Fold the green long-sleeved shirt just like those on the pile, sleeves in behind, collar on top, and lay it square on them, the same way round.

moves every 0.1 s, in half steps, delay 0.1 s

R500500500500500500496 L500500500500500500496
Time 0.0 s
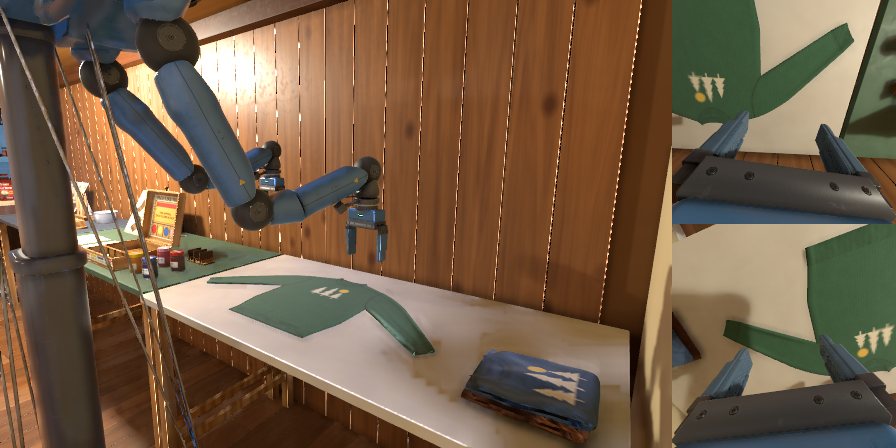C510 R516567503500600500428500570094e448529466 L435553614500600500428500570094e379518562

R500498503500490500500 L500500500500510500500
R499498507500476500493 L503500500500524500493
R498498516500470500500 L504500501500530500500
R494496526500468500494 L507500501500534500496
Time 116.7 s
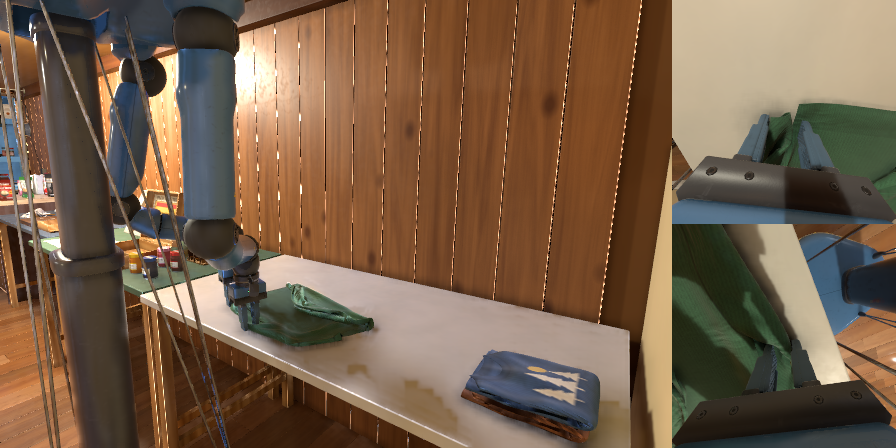C510 R434620505502600502419503441020e437536428 L414620550503600502581496559036e348534510

R504504501498500499496 L505506503499500502493
L507506504
R503504502500500500496 L503504502499500502493
L505504503
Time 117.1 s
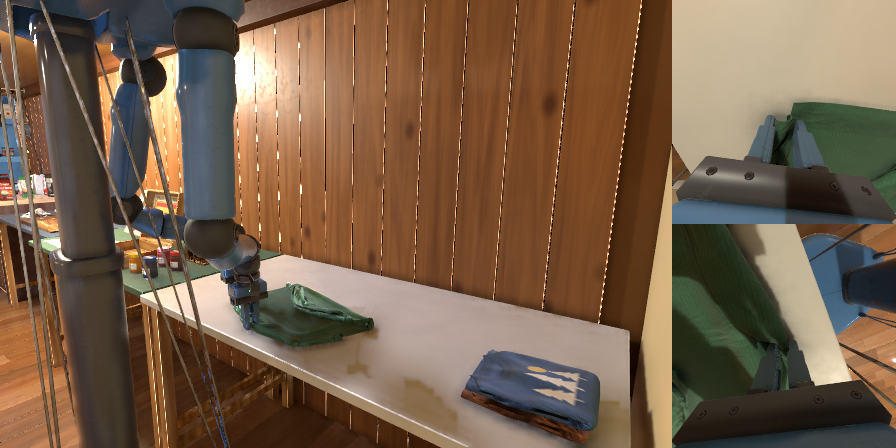C510 R435620506503600502419503441011e437536429 L415620551503600502581497559022e349535511

R504504501499500502497 L505504503499500502493
R504504501 L507506504
R503504502500500500497 L504506505500500500495
R503504502 L504504505
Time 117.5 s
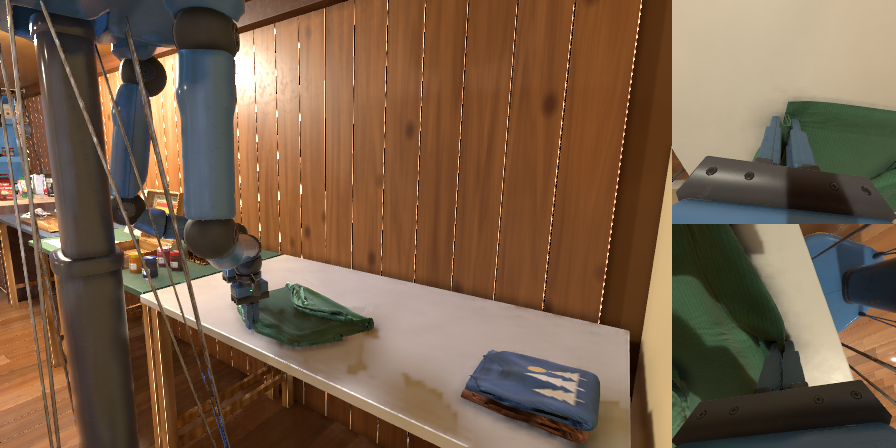C510 R436620506502600502419502441004e437536429 L416620552502600502581497559008e350535512

R504502501 L504504505499500502495
R503502502 L507504504
R503502502 L507504504
R503502502 L506504506
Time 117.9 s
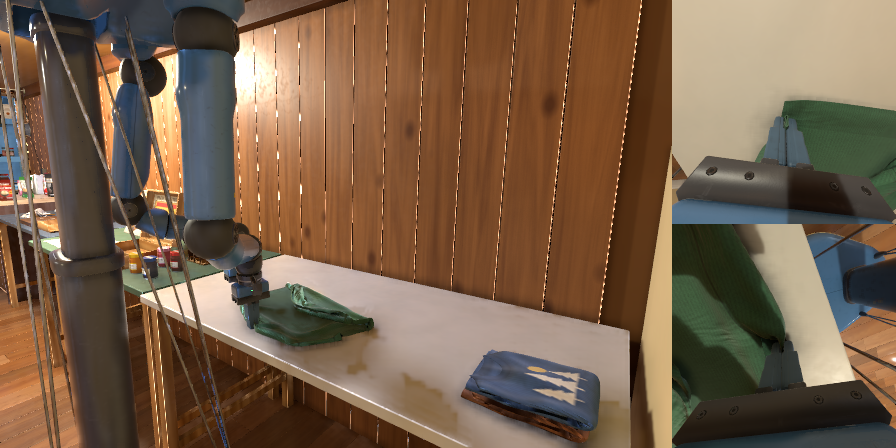C510 R436620506502600502419503441004e436536429 L417620552502600501581498559005e351535513

R503504502 L504504505
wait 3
L502506501
R502506501
hold
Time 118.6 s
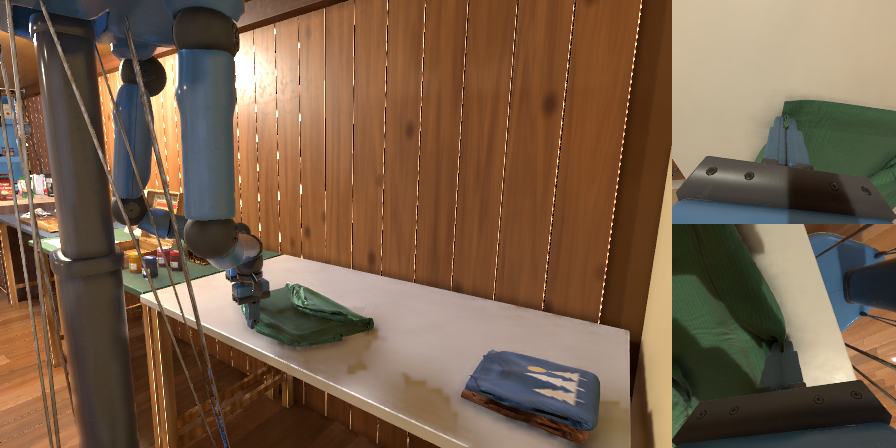C510 R436620507502600502419503441004e436536430 L418620553502600501581498559005e352536513

hold
R503502502496500502500 L500504500498500503500
R503498502 L500500500497500505500
R505492503498500503500 L502496501494500506500
R505484503497500505500 L502492501494500506500
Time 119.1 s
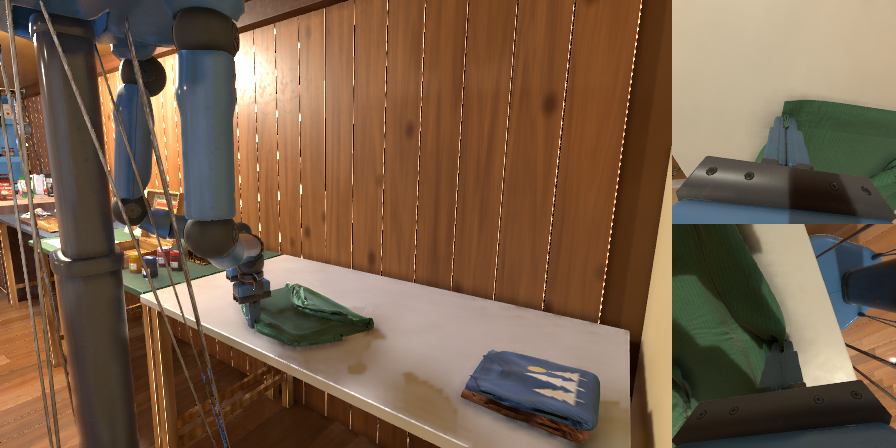C510 R437620507501600500419501441004e436536431 L418620553501600501581499559005e353536514

R507478504497500505500 L502488501496500507500
R508474506498500503500 L503486502497500505500
R508472506498500503500 L505484503497500505500
R510472507495500504500 L504482505496500507500
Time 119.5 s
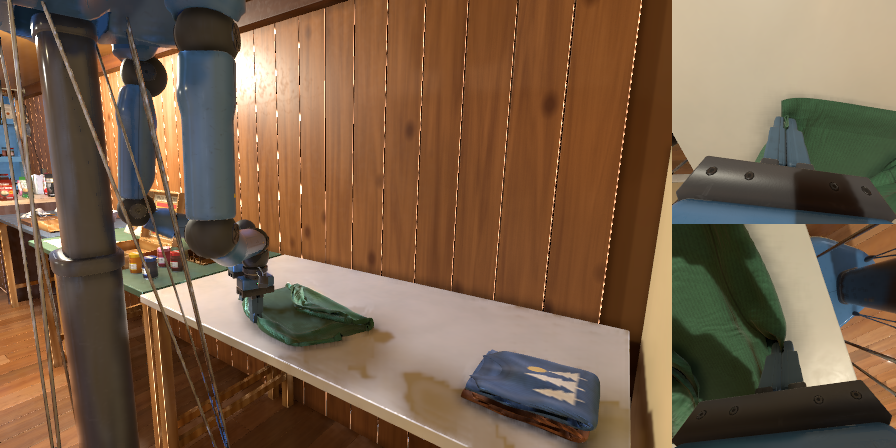C510 R438616508498600498419497441004e436537431 L419618553496600497581505559005e356536515

R512472508495500504500 L504484505496500507500
R511472509497500505500 L505486503496500507500
R512476511498500503500 L505486503496500507500
R513478509498500503500 L505488503496500507500
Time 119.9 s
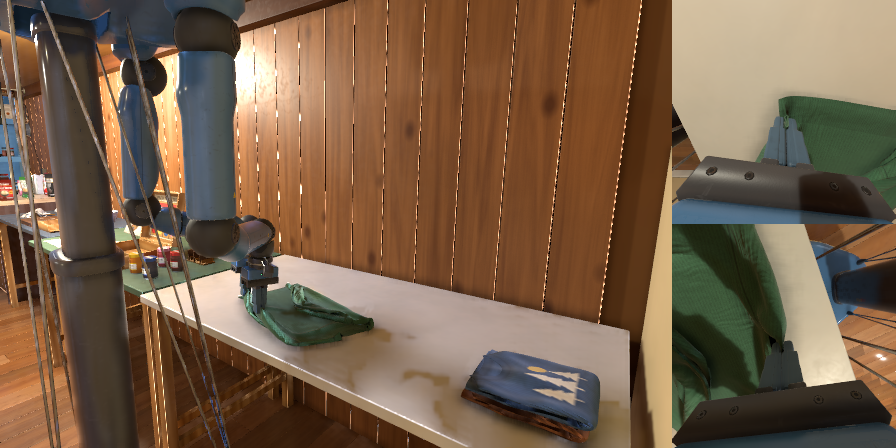C510 R441609509494600496419493441004e436537434 L420614554492599494580511558005e359537517

R515482510497500505500 L507488504496500507500
R518482512495500504500 L508488506494500508500
R522482517495500504500 L509490508494500508500
R527482521497500505500 L514490512496500507500
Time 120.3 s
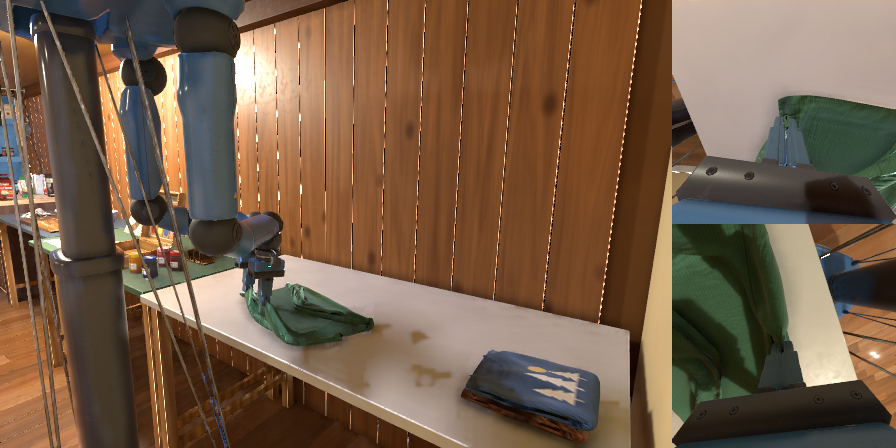C510 R444605512491599493420489441004e436537438 L421612555486599490580517558005e363537520

R530484523497500505500 L515492510494500508500
R530484520497500505500 L513490509494500508500
R525486519497500505500 L512492508493500507500
R522488517495500504500 L510494507494500506500
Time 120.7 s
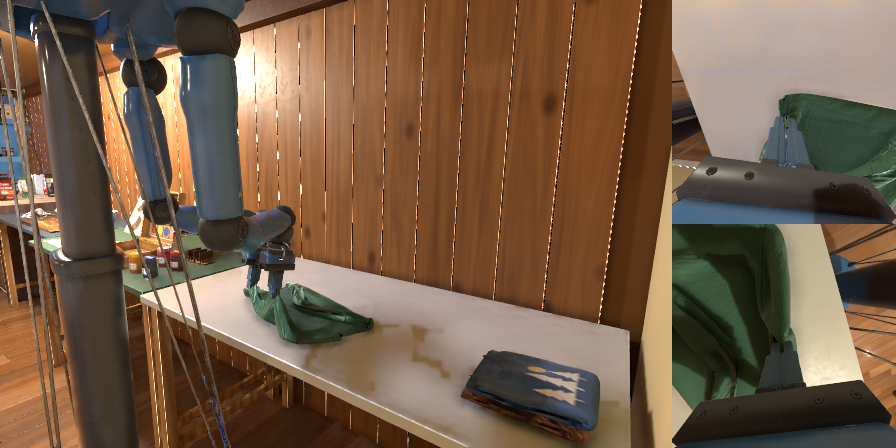C510 R450601517487599491420484442004e438537445 L424610558481597486579524557005e369537523

R517490511495500504500 L507494504496500507500
R510494507497500505500 L503496502496500507500
L502498501497500505500
R502498501499500502500
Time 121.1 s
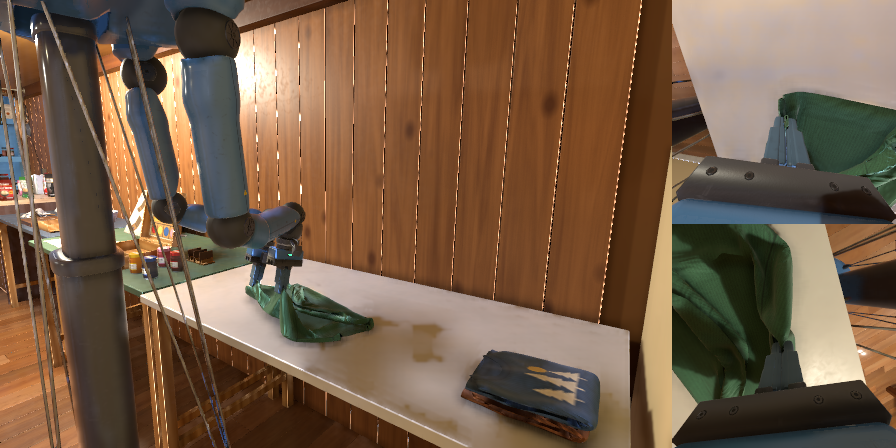C510 R454599519484598488421480442004e440536450 L426608559476595482577530556005e374536527

hold
R498500499
hold
hold
